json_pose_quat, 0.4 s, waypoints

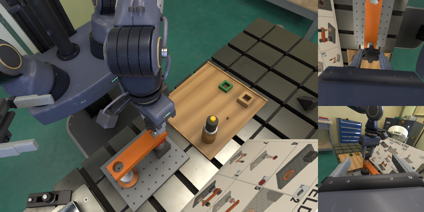R 373 -176 285, 56 83 -7, 81 -52 27, 110. L 483 3 182, 0 1 -100, -100 -1 0, 41. Camera 691 -108 625, -44 29 -85, 67 74 -10
{"right": {"position": [0.373, -0.176, 0.285], "rotation": [0.237, -0.593, -0.428, -0.639], "gripper": 0.110}, "left": {"position": [0.483, 0.003, 0.182], "rotation": [0.001, -0.710, 0.704, 0.003], "gripper": 0.041}}

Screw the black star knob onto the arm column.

{"right": {"rotation": [0.237, -0.593, -0.429, -0.639]}, "left": {"position": [0.486, -0.003, 0.176], "rotation": [0.001, -0.710, 0.705, 0.001], "gripper": 0.031}}
